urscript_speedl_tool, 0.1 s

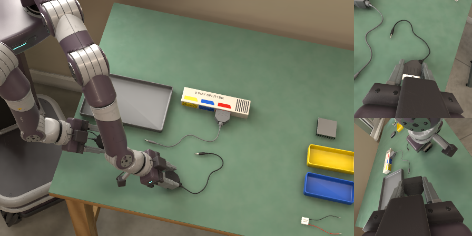R -124 1554 793, 85 51 10, -15 43 -89, 49. L 76 1618 712, 67 74 6, 14 -5 -99, 46. Camera 2427, 5 87 49, 100 -6 0

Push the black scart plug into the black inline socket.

speedl(in_tool([-0.005, 0.002, -0.004, 0.18, 0.01, 0.45]), a=5) # right
rq_move(148) # right
speedl(in_tool([0.039, 0.007, -0.048, -0.57, -0.28, -0.28]), a=5) # left
rq_move(158) # left
